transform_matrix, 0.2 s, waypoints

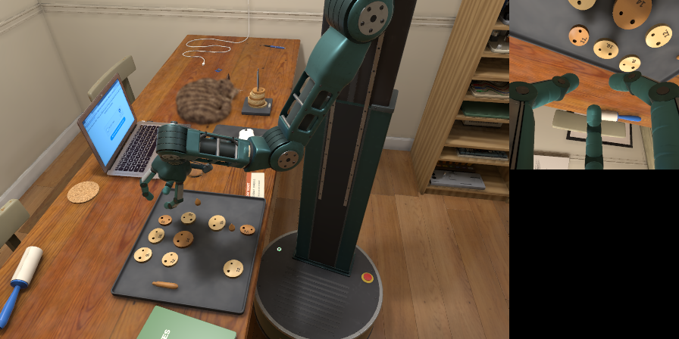R 317 -400 143, 21 -35 -91, 97 16 16, 40, tips 0 -28 153, 24 14 152, -24 14 153. Base. Camera 831 95 827, -68 -30 -67, -38 92 -2
matrix: -0.088 0.974 0.207 0.317 0.924 0.158 -0.349 -0.400 -0.373 0.160 -0.914 0.143; gripper: 0.040; thumb: 0.000 -0.028 0.153; index: 0.024 0.014 0.152; middle: -0.024 0.014 0.153
base: 0.000 0.000 0.000

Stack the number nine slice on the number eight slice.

matrix: -0.088 0.974 0.210 0.316 0.921 0.160 -0.354 -0.400 -0.379 0.162 -0.911 0.144; index: 0.025 0.015 0.153
base: 0.107 0.000 0.007
